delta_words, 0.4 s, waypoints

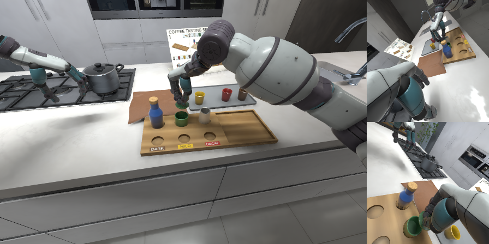R -10 318 486, 0 100 1, -70 0 71, 1, tips 22 44 153, 30 59 153, 5 71 155. L -425 280 465, 0 100 0, -82 0 -58, 64, tips 22 -16 153, 30 -101 154, 6 -100 154. Base. Head 0 42. Camera 1359, 0 67 74, 100 0 0

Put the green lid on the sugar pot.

R left 6 down 15 near 22 ccw 1 close 1t500521493i500493497m502486493 L right 0 tipaway 0 close 1t500500500i500500500m500500500 B500500500
